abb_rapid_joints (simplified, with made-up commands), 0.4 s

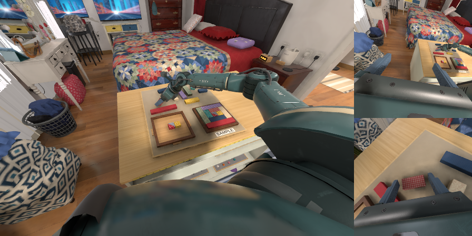R joints 77 48 -91 76 -81 38 -22, 637 -234 832, 50 44 -75, 66 -75 0, 76. L joints 32 77 62 142 -59 105 42, 223 295 1209, 85 -29 -45, -33 -94 -1, 110. Torso joints 329. Base. Head -30 46. Camera 99 -40 1258, 60 -35 -72, -50 -87 0
T_ROB_R: MoveAbsJ [76.9,48.2,-90.7,75.6,-80.9,37.7,-22.1], v10, fine, tool0;
T_ROB_R: g_MoveTo 75.7;
T_ROB_L: MoveAbsJ [31.8,76.9,62.5,142.4,-59.4,105.0,42.3], v10, fine, tool0;
T_ROB_L: g_MoveTo 110.0;
Set_torso [328.8];
Set_base [0.0,0.0,0.0];
Set_head [-29.9,45.9];

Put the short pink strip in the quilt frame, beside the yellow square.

T_ROB_R: g_MoveTo 37.2;
Set_base [-0.1,-0.1,0.0];
Set_head [-29.8,45.8];
